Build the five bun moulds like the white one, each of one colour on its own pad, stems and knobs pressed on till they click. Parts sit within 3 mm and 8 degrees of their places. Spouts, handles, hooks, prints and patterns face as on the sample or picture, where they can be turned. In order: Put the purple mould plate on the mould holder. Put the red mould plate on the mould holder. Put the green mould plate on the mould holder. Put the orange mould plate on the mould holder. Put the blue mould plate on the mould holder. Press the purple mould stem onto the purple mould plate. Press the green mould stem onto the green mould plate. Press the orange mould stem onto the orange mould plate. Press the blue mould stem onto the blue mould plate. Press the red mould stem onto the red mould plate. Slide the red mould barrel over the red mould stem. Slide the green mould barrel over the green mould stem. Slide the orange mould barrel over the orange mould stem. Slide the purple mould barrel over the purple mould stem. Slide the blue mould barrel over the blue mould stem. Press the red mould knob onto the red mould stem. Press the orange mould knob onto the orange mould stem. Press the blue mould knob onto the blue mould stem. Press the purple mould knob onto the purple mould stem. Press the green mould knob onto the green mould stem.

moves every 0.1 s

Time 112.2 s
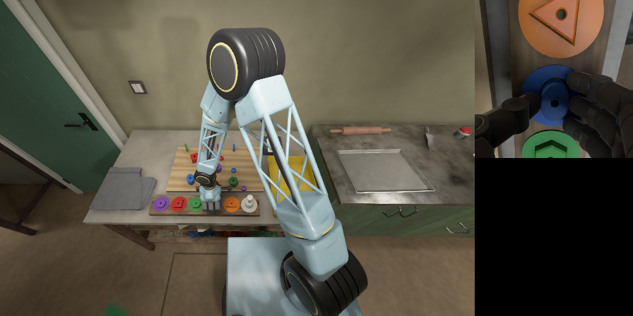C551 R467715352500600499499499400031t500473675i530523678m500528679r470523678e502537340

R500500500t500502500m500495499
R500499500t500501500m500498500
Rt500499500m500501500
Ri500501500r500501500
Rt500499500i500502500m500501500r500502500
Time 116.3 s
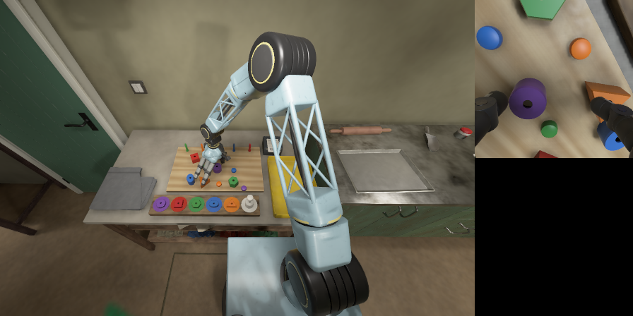C551 R467704403495600495436493424092t500436676i530625657m500551678r470623659e523544355

R500494548499518501500t500509500m500488500
R499495548499516501500t500509500m500488500
R500494550499513501500t500509500m500488500
R502495551500508500500t500509500m500489500
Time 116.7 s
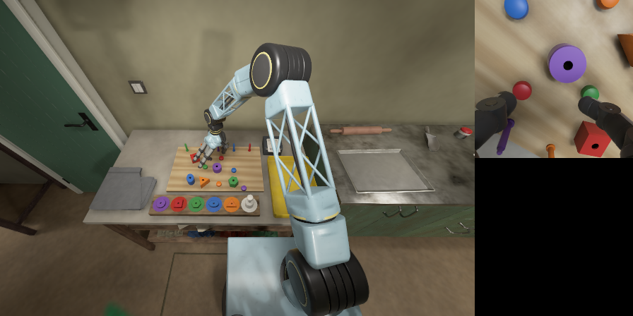C551 R467701423492600494421490440067t500446676i530625657m500537678r470623659e524551361

R500495553501504500500t500509500m500489500
R499495552t500510500m500489500
R500496550t500511500m500495500
R501499540t500512500m500495500
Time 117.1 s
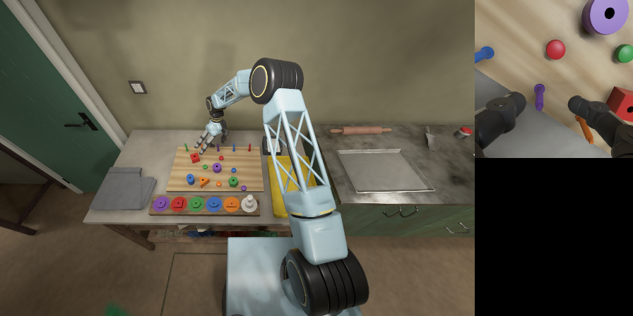C551 R468699445492600495420491441046t500457676i530625657m500527678r470623659e525562369

R500504525t500512500
R499505512t500512500
Rt500505500m500498500
Rt500505498i500498502m500491497r500500499
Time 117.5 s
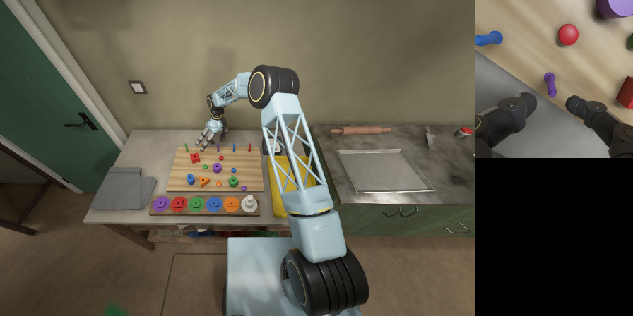C551 R468701450492600495420491441031t500468676i530625657m500523678r470623659e524568372

R501500499500500500500t500502500i500500501m500500499r500502498
Rt500505500m500502500
hold
R500503499t500505500m500500501
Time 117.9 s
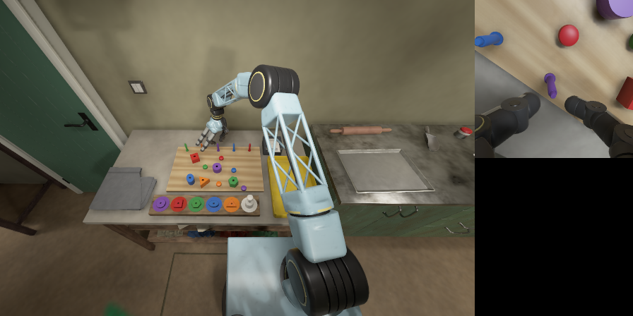C551 R468701450492600495420491441027t500473676i530623658m500523677r470622659e524568372

R499509499t500502499m500497499
R499516499t500508497i500499501m500486496r500499500
R500520499t500502500i500502498m500500501r500503498
R500521499t500505499i500500499m500495499r500502498
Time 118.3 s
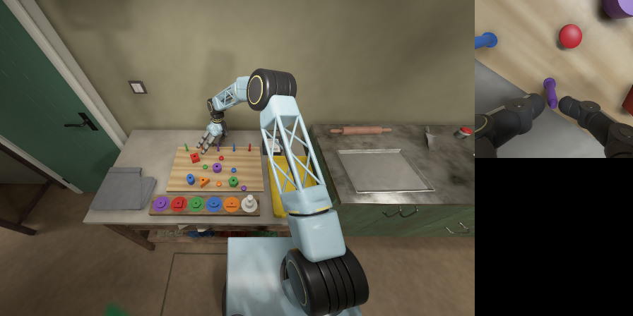C551 R468708449492600495420491441016t500477675i530623659m500517677r470620661e524571373

R500522499t500499501i500502498m500506502r500505496
R500519500i500504496r500505496
R500513500t500498501i500505496r500504496
R501506500i500505496
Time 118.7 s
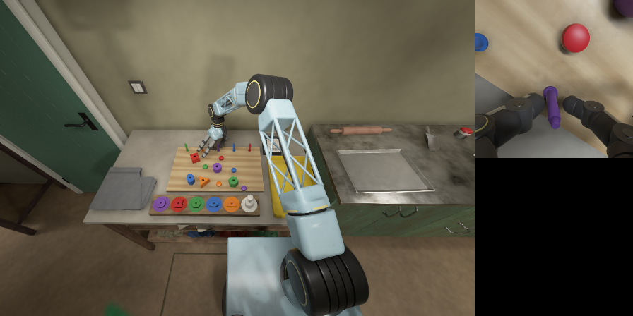C551 R467715449492600495420491441020t500477675i530622659m500521678r470623658e523576375

R500502500i500503497r500502498
Rr500504496
hold
hold
Rt500503500i500502498m500497500r500503498
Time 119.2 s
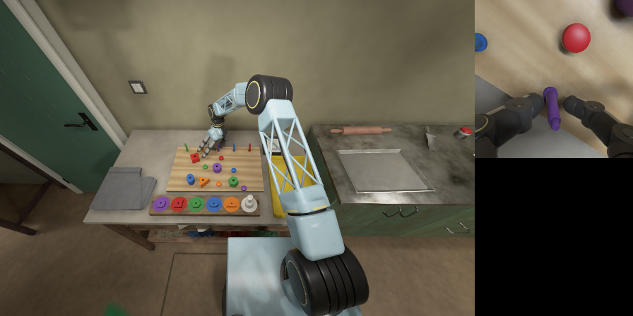C551 R467715449492600495420491441021t500477675i530622659m500521678r470622659e523576376

R501500500500499500500t500504500m500496500
Rm500496500
R500500500499501500500t500504500m500496500
Rt500504500m500496500
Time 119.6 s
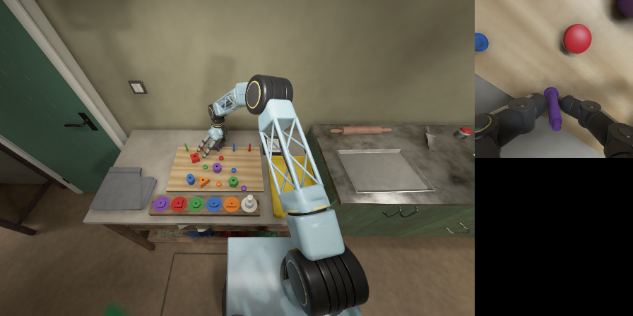C551 R467715449492600494420491441013t500481675i530621660m500517678r470624657e523576376

Rt500504500m500495500
Rt500499500m500499500
Rt500506497i500502498m500489495r500497502
R500498500t500514494i500498502m500477489r500493506
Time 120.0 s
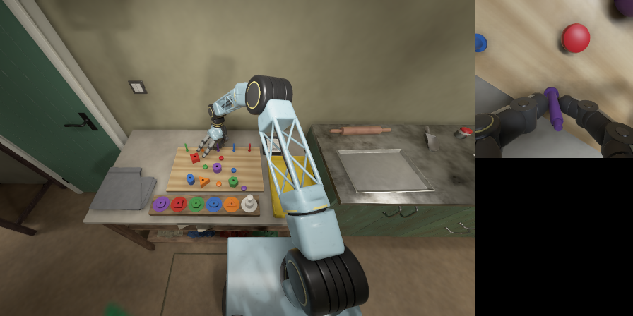C551 R467715449492600494419490441008t500482675i530621660m500514678r470624658e523577376

R500491500t500521490i500494505m500470483r500492506
R499482498i500492506m500471485r500492506
R494472490501501501500i500492506r500492506
R488467481500503501500i500494505r500492505
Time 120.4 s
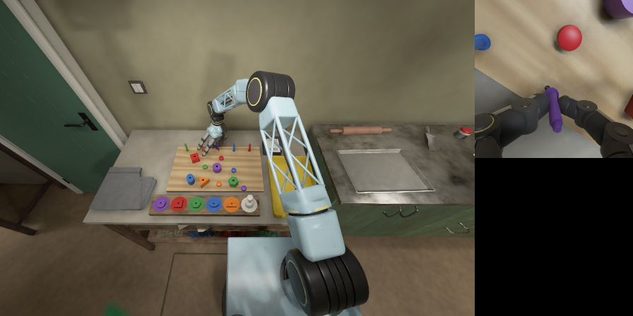C551 R466709447492600495419490442005t500484675i530613667m500512677r470614665e523571373

R480469471500504500500i500493504r500492505e489467480
R474477463499504500500i500496503r500492505e483469478
R469486458499504500500r500492504e481474478
R469491457500505500500r500492504e482478480
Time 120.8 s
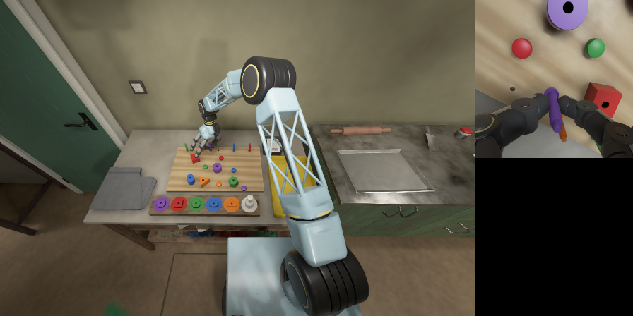C551 R456698433491599495416490447005t500484675i530606672m500512677r470604671e518558365

R470495456500505500500r500493504e482481481
R469497456499505500500e481484481
R469499456499505500500r500495503e479487481
R469500456499505501500e479487481
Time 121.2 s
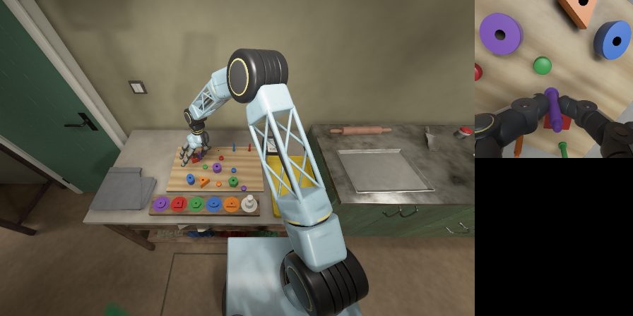C551 R442697415490599496412490454005t500484675i530608671m500512677r470597675e509551356

R469500455499505501500e479488480
R469500456500505500500e478490480
R469500457500504500500e478491479
R469500456499504501500
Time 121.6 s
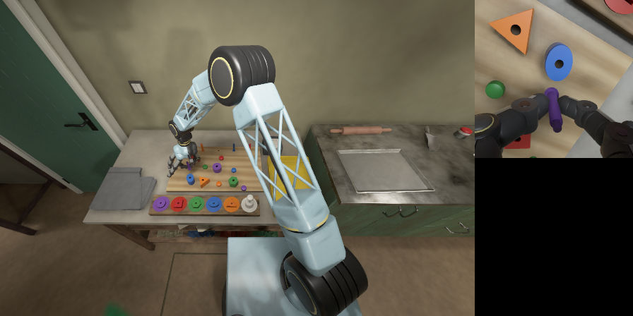C551 R429697397490599496409489460005t500484675i530608671m500512677r470595676e499546348

R470499456499505501500
R470499456500505500500
R469500456500505500500
R469500456500505500500
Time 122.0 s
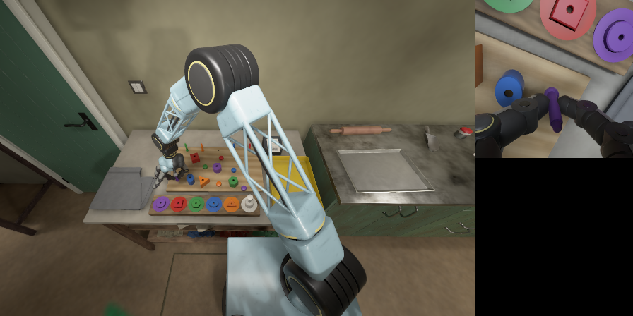C551 R416697378489599497406488467005t500484675i530608671m500512677r470595676e490543339

R469500457500505501500
R469501457500504501500
R471504458500504501500
R475506463500504500500
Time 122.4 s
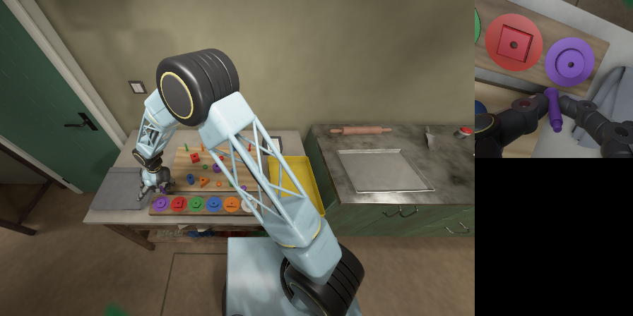C551 R402698360487599498404487473005t500484675i530608671m500512677r470595676e480542328

R483509475499503500500
R491510487
R497507496
R500502499
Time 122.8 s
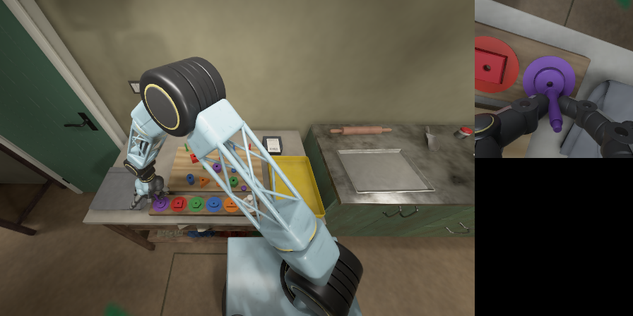C551 R397702353488599497404487476005t500484675i530608671m500512677r470595676e474544325

hold
hold
hold
hold
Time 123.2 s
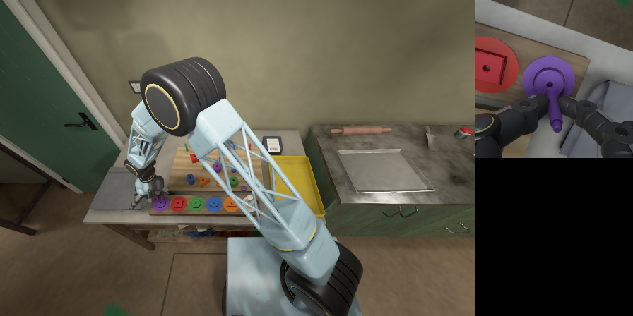C551 R397702353487599497404487476005t500484675i530608671m500512677r470595676e474544326

R499507500501500499500
R499513500502500498500
R499516499501500498500
R500512500
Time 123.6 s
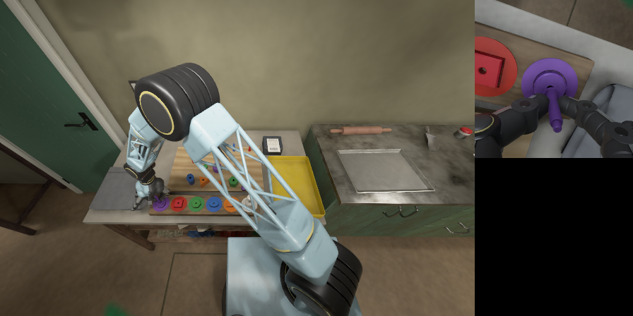C551 R397706353489599499404489476005t500484675i530608671m500512677r470595676e471547325

R501510501
R500508500
R500505500
hold
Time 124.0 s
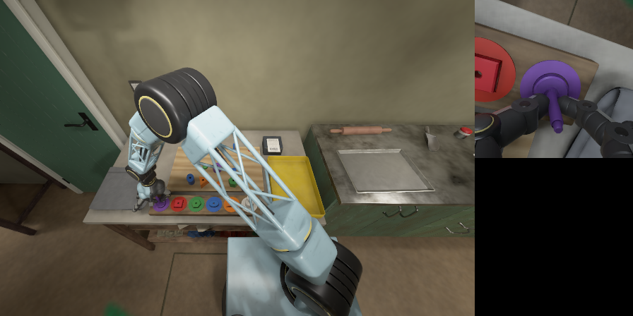C551 R397709353490599498404490476005t500484674i530608671m500513677r470595676e470549326

hold
hold
R500505500
R500508500
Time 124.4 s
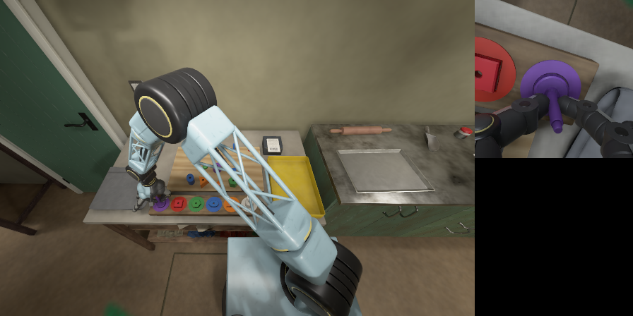C551 R397709354489599499404489476005t500484674i530608671m500513677r470595676e469550326

R501510499
R501512500
R501512500
hold
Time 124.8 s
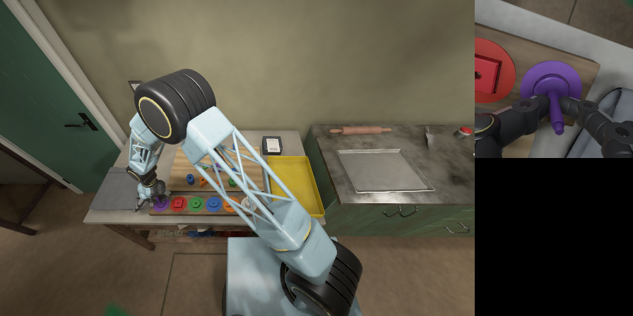C551 R396710354489599499404489476005t500485673i530608671m500513676r470595676e469550327

hold
R500505500t500509497m500484494
R500500500t500499500m500499500
R500500500m500499500
R500500500m500500499
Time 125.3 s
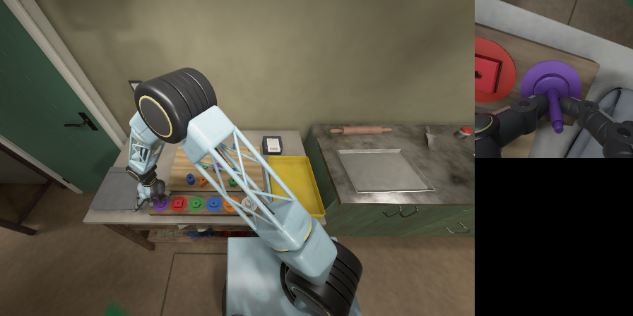C551 R397709353489599499404489476008t500483674i530608671m500515677r470595676e470550326

Rt500500499m500500499
Rt500499500m500501500
Rt500495500i500501499m500504500r500502499
Rt500492501i500508494m500508501r500515492
Rt500492501i500511492m500507501r500520489
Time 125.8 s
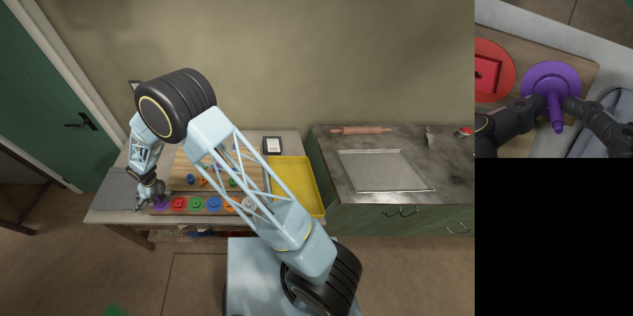C551 R397710353490599499404489476020t500478674i530609670m500521677r470603672e470550326

R500498500t500495501i500511492m500504501r500519488
R500491500t500498501i500506495r500515489
R501482502t500499501i500505495r500510492e504489492
R502471510500501500500i500507494r500507494e510484494
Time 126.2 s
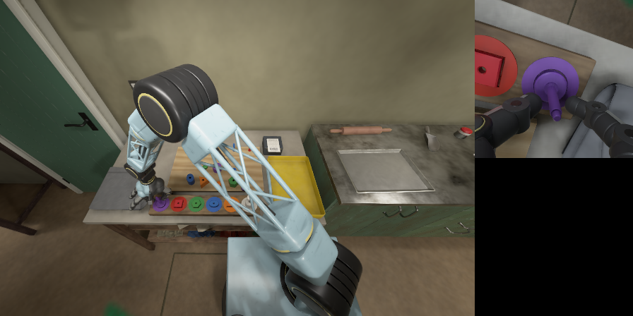C551 R397706354489599499404489476025t500474675i530617664m500523678r470621660e471547324

R504466520i500508494e516485501
R507476537500502499500e516494512
R509492548500502499500r500501499
R509500554500502500500i500501499
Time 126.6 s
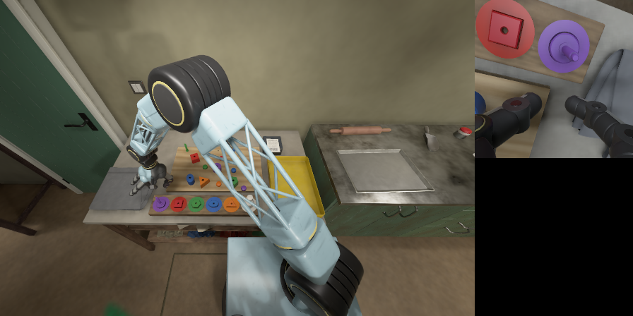C551 R400697370490600499403490478026t500474676i530623658m500523678r470624657e477545328

R510501554499502500500
R511499554500503500500
R510500555500503500500
R510500554500502500500
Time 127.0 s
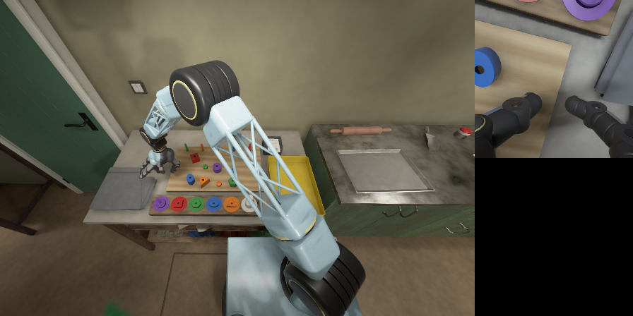C551 R405697393490600498402490482026t500474676i530623658m500523678r470624657e481552340

R511501554500502500500
R510500554501502500500
R510500554501502500500
R510500554500502500500
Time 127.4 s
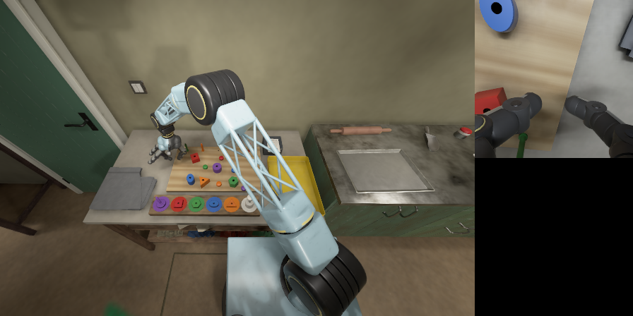C551 R409697416491600499402491485026t500474676i530623658m500523678r470624657e485561350

R510500554500502500500
R510501554501503500500e502529519
R509501553
R509503550501502500500
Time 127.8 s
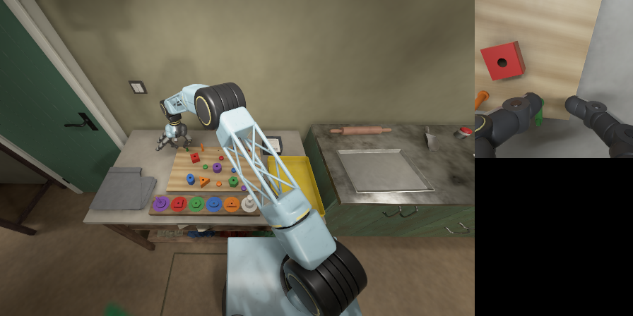C551 R413697436491600499401491488026t500474676i530623658m500523678r470624657e486574360

R509506545500502500500
R506510531
R503511517501501501500
R500507505
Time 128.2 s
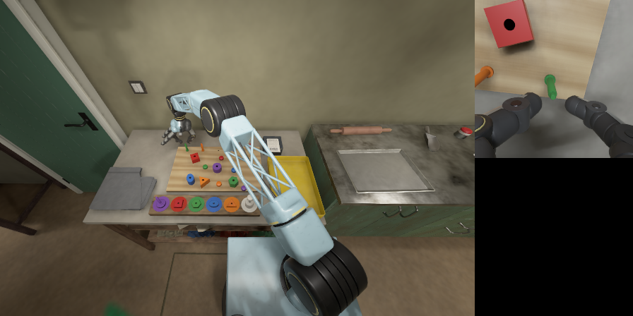C551 R416701450491600499401491490026t500474676i530623658m500523678r470624657e487587366

R500502501
hold
hold
R499506499t500501500m500499500
R499513500t500502500i500501499m500498500
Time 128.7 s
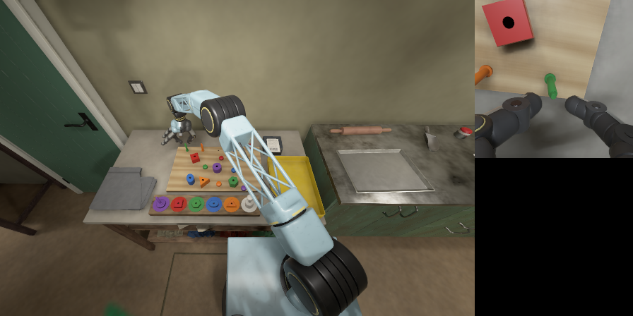C551 R415702450490600499401490490025t500474676i530623658m500523678r470624657e487588366

R499520500t500507498i500499501m500489497r500496504
R499522500t500502500i500502498m500499500r500501500
R499522500500499500500t500505499i500501499m500493498r500498502
R499519500t500498501i500502498m500504502r500501499
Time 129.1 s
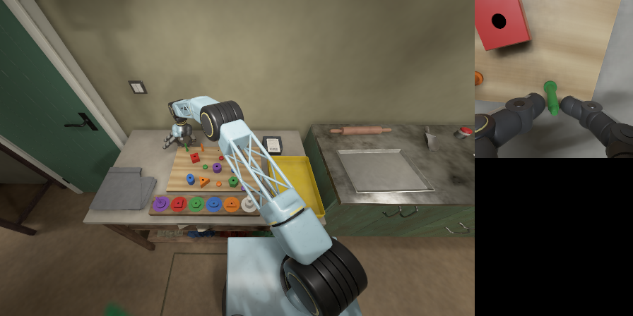C551 R415710450491600499401491490016t500478675i530623659m500518677r470624658e486594367

R500515500500500500500t500498501i500503497
R501510500
Rr500502498
R500502500m500501500
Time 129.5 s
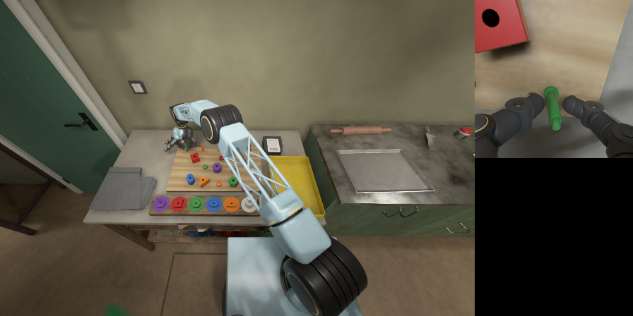C551 R415715450491600499401491489020t500477676i530622659m500520678r470623659e485597368

Rr500503497
R500500499
hold
Rt500501500i500503497m500498500r500502498
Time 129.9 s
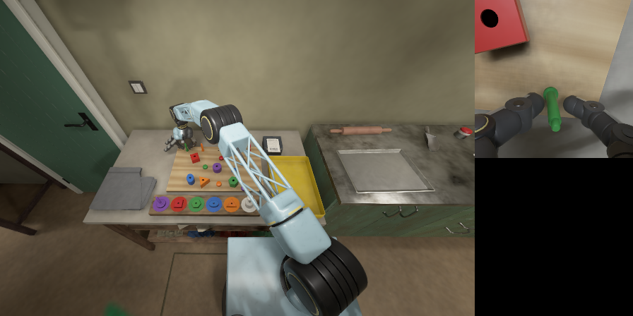C551 R415715450491600499401491489021t500477676i530622659m500521678r470622659e485597368

R501499499500499500500t500505500m500495500
hold
Rt500505500i500503497m500495500r500503497
R500500499500501500500t500505500m500495500
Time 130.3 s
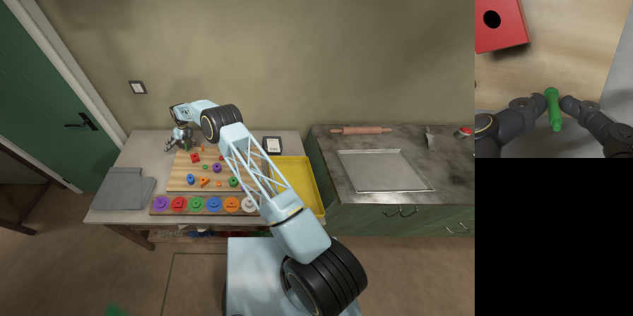C551 R415715450491600499401491488012t500481676i530621660m500516678r470621660e485597368

Rt500505500m500495500
Rt500503499m500495498
R500500500t500510495i500501499m500483492r500501499
Rt500518491i500497503m500472485r500497503
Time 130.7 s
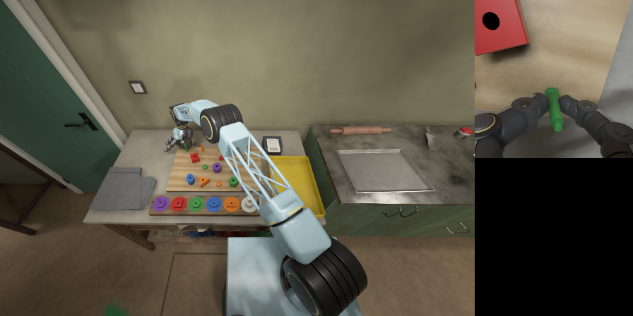C551 R415715450491600499401491489007t500483676i530621661m500514678r470621661e485597368

R500498500t500520490i500493505m500469483r500493505
R500490500t500520491i500492506r500492506
R501480498i500492506r500492506
R504470488i500492505r500492505
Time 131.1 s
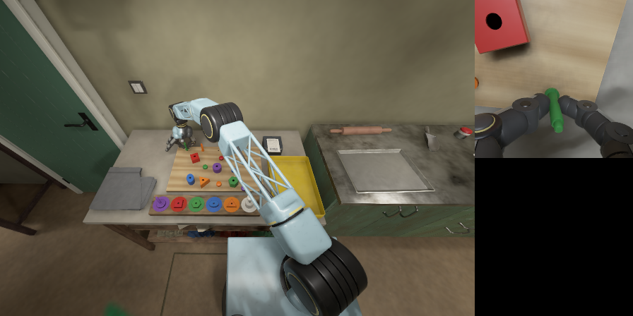C551 R415712449491600499401491489005t500485675i530612667m500513677r470612667e486594367

R508464476m500469483r500494504
R511468464
R514477455499500500500i500494503r500495503
R516487450i500493504r500496502
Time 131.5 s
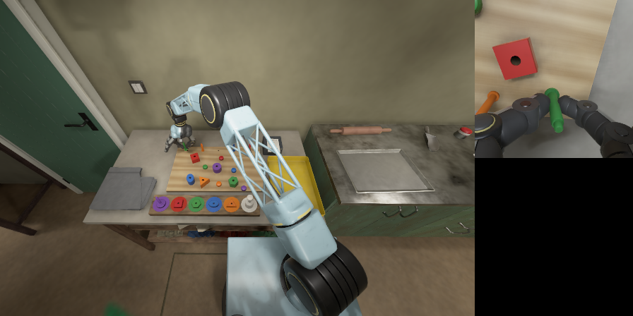C551 R419699436490600500401490489005t500485675i530605672m500513677r470606672e490571360

R517491448
R517494446i500495502r500497501e507459476
R517497446499500500500r500497502e506463476
R517499446i500497501r500496502
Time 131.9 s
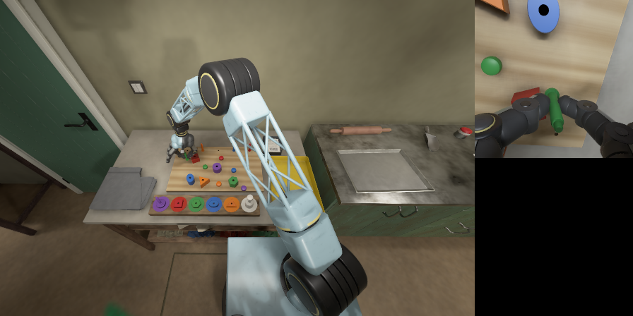C551 R426697413490599499401490489005t500485675i530597675m500513677r470601674e494553350

R518500446
R517499446
R516499446
R516500446i500498501r500498500
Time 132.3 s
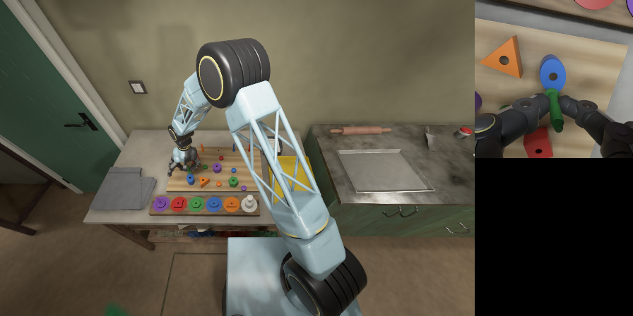C551 R432697393490599499401490490005t500485675i530596676m500513677r470598675e496540340

R517500446
R518500446499500500500r500498501
R517500447
R516503450
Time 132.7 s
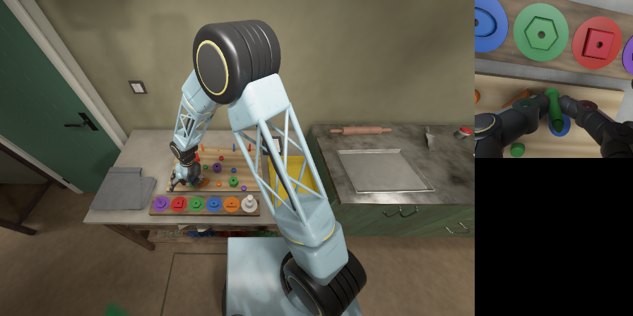C551 R439697367489599499401489490005t500485675i530594676m500513677r470596676e498531331

R514505453
R510509466
R506510482499500500500
R503509494
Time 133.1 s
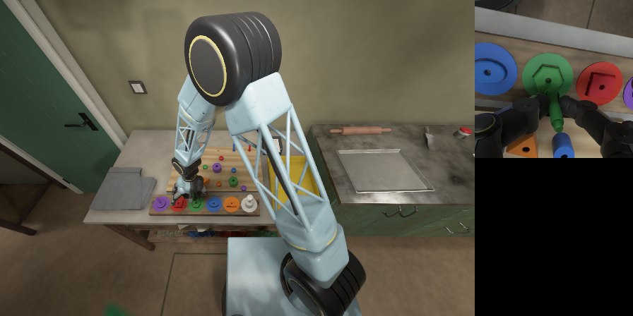C551 R443700353489599499401489490005t500485675i530594676m500513677r470595676e496529326

hold
hold
R500499500
R500500500
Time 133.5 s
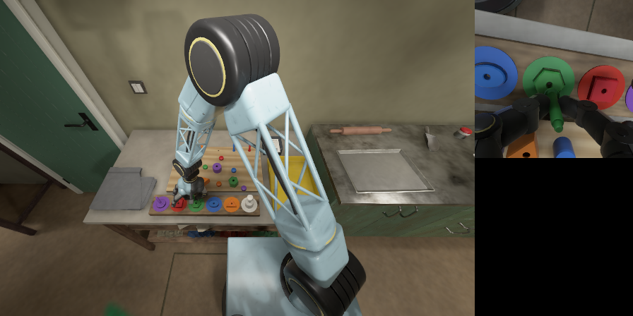C551 R444701352489599498401489490005t500485675i530594676m500513677r470595676e496529326

R500506500
R501513499
R501516499
R501514500
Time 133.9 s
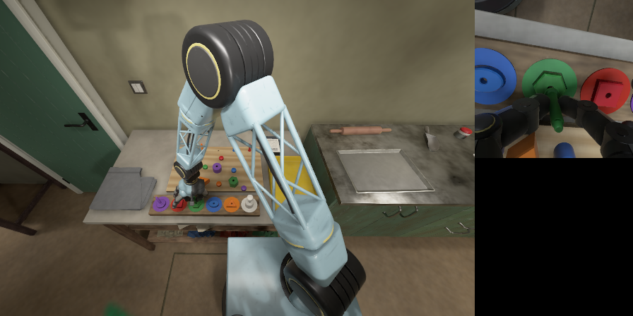C551 R444705352489599498401489490005t500485675i530594676m500513677r470595676e494532329

R501511500
R500509500
hold
R500501499
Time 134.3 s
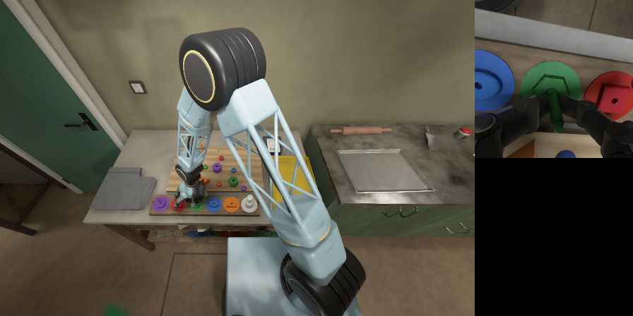C551 R444709352489599498401489490005t500485675i530594676m500513677r470595676e492535330

hold
hold
R500504500
R501508500
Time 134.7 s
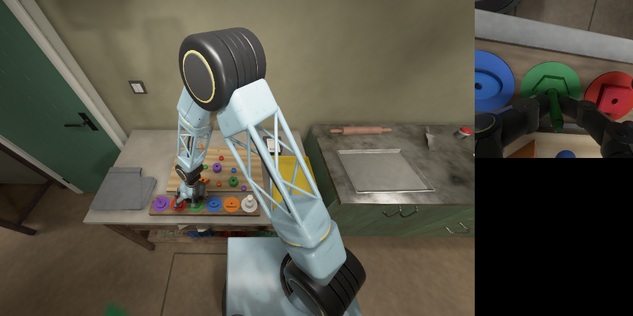C551 R444710352489599498401489490005t500485675i530594676m500513677r470595676e492535331

R501510500
R501512499
R500512499
hold
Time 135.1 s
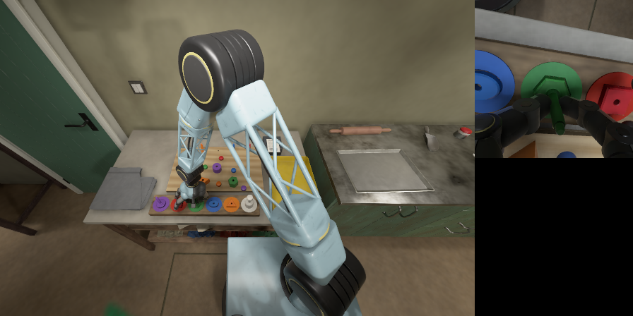C551 R444711352489599499401489490005t500486674i530594676m500514676r470595676e491536331

R500511499
hold
R500510499t500513495m500475490
R500505499t500505498m500491497
R499500500t500499500m500499500
R499499500m500500499
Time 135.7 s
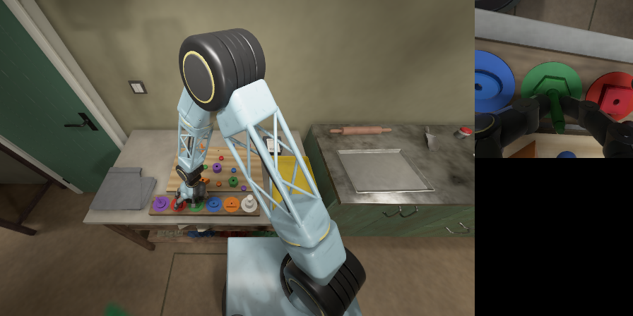C551 R444710352489599498401489490007t500485674i530594676m500515677r470595676e492535331

Rm500500499
Rt500500499m500500499
Rt500498500m500502500
Rt500493501i500510495m500506501r500510495
